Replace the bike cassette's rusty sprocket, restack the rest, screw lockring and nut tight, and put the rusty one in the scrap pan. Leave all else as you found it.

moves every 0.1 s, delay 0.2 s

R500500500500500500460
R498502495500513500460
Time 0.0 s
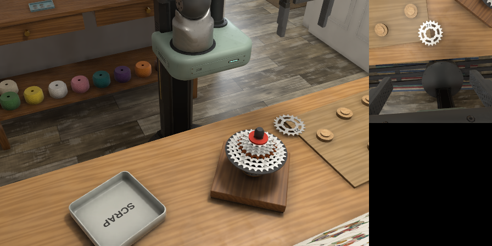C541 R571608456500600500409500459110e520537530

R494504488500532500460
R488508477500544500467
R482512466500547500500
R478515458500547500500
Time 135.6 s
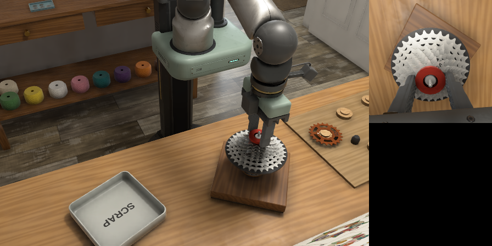C541 R541643399500600500525500403041e511563481

R500501499500557500500
R500501499500557500500
R500501499500557500500
R500501499500557500500
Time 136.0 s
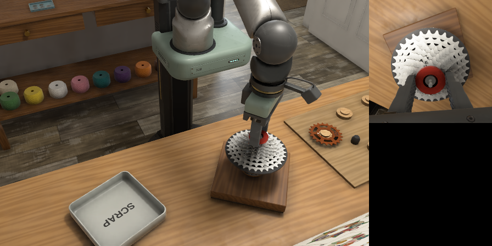C541 R541643399500600500442500418041e517562483

R500501499500557500500
R500502499500557500500
R500502499500557500500
R500502499500557500500
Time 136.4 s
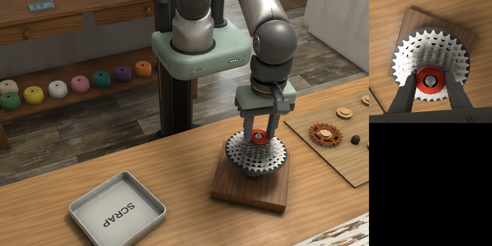C541 R541643399500600500400500492041e522562484

R500502499500557500500
R500502499500557500500e509502501
R500502499500557500500
R500502499500557500500
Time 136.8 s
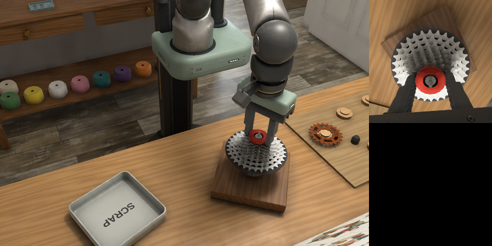C541 R541643399500600500429500571041e528562485

R499502499500557500500
R499502499500557500500
R500502500500556500500
R500502500500550500500
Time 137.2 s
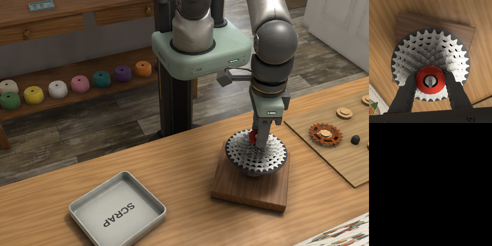C541 R541643399500600500509500600041e533563486

R500502500500541500500
R499502500500530500500
R500502500500519500510
R500502500500509500509
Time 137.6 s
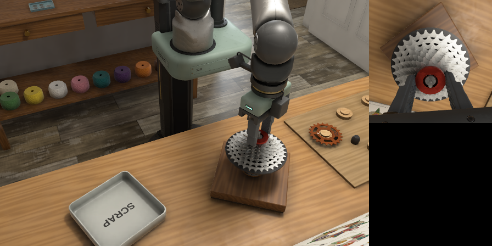C541 R541643399500600500574500567041e538564487

hold
R500500500
R500500500500500500500
hold
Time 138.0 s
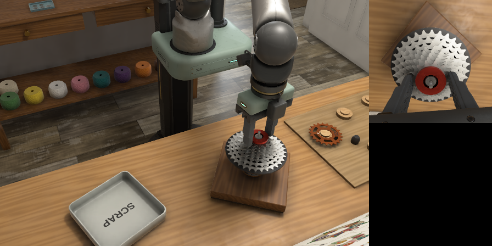C541 R541644399500600500585500552050e539565487

hold
R500500500500476500500
R500500500500451500500
R499499500500444500500
R500499500500443500500
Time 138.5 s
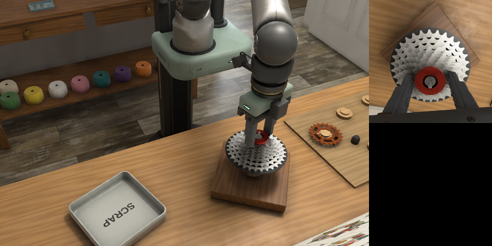C541 R541644399500600500569500572050e538565487

R500500500500443500500
R500500500500443500500
R500500500500443500500
R500500500500443500500
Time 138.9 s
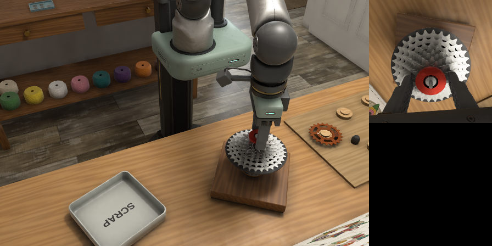C541 R541644399500600500490500599050e532563486

R500500500500443500500
R500499500500443500500
R500500500500443500500
R500500500500443500500
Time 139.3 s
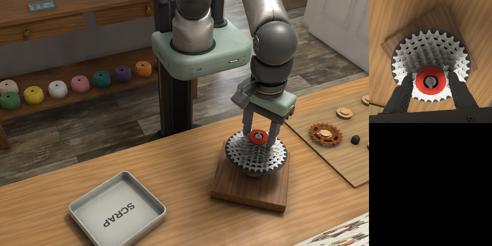C541 R541643399500600500417500556050e527562485

R500500500500443500500
R499500500500444500500
R499500500500444500500
R500500500500443500500
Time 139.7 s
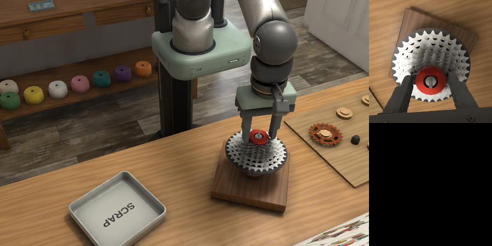C541 R541643399500600500404500472050e521562484

R501500500500443500500
R500500500500443500500
R500500500500443500500
R500500500500443500500
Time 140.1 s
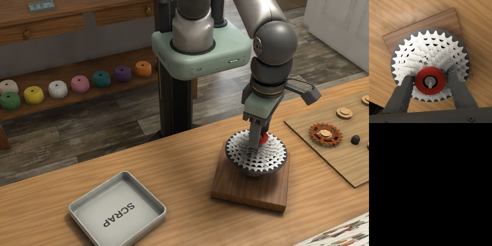C541 R541643399500600500459500409050e516562483

R500500500499443500500
R500500500499444500500
R500500500500443500500
R500500500501444500500
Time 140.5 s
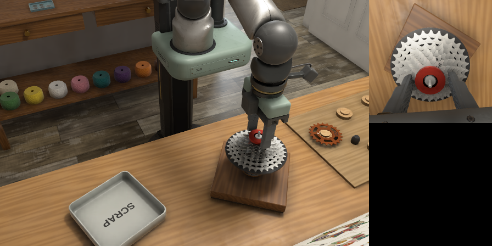C541 R541643399500600500544500410050e511563481

R500500500500451500500
R500500500500459500500
R500500500500470500500
R500500499500481500460
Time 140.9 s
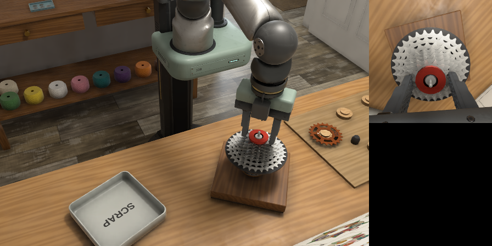C541 R541643399500600500592500460050e506565480

R501500500500491500460
R500500500500498500460
R500500500500500500490
R500500500500500500490
